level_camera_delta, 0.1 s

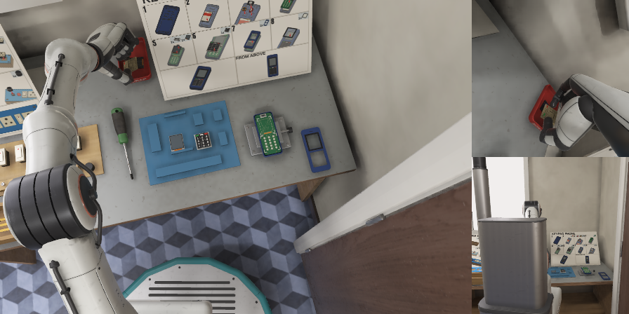R -303 1019 574, 41 91 4, -20 5 98, 16, tips 24 40 155, 25 90 157, 9 64 89, -14 60 80, -31 59 73. Camera 1054, -1 96 29, 100 1 0

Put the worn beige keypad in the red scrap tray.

R500510500500500500485t501508497i501492497m500500500r500500500l501500500
